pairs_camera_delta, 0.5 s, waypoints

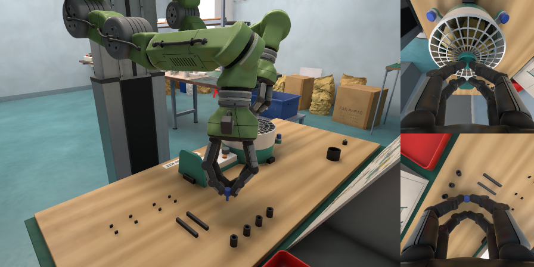R 55 99 481, -5 99 13, -97 -8 22, 7, tips 18 -12 146, 18 11 146, -18 5 145, -18 -5 145. L 134 -59 715, -29 95 7, 67 26 -70, 3, tips 18 9 147, 18 -10 146, -18 -10 146, -18 10 147. Base. Camera 351, -2 -93 -37

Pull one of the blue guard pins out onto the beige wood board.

R: position x=-3 y=+30 z=-26 rotation rx=-0.5 ry=-17.6 rz=-7.2 grip=-7 thumb thumb_x=+0 thumb_y=+20 thumb_z=-10 index index_x=+0 index_y=-29 index_z=-16 middle middle_x=+0 middle_y=-25 middle_z=-15 ring ring_x=+0 ring_y=+25 ring_z=-15 | L: position x=+0 y=+5 z=+2 rotation rx=+0.0 ry=+0.0 rz=+0.3 grip=+3 thumb thumb_x=+1 thumb_y=+2 thumb_z=+1 index index_x=+0 index_y=+0 index_z=+1 middle middle_x=+0 middle_y=+0 middle_z=+0 ring ring_x=+0 ring_y=+0 ring_z=+0 | base forward=+0 left=+0 turn_left=+0.0
